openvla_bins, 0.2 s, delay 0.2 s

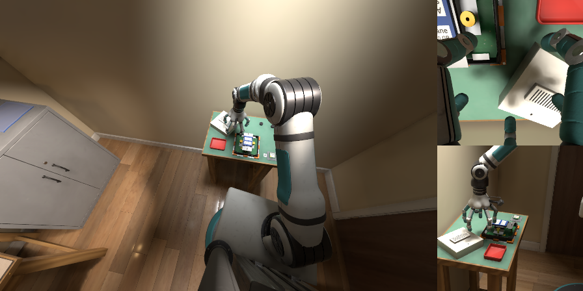R 107 -125 932, -1 50 87, -41 -79 45, 122, tips 0 -70 146, 65 -21 147, 40 56 146, -40 56 147, -65 -21 146. Camera 834, 0 -51 -86

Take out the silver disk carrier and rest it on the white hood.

149 151 109 129 151 168 197 128 128 128 128 128 128 128 128 128 128 128 128 128 128 128
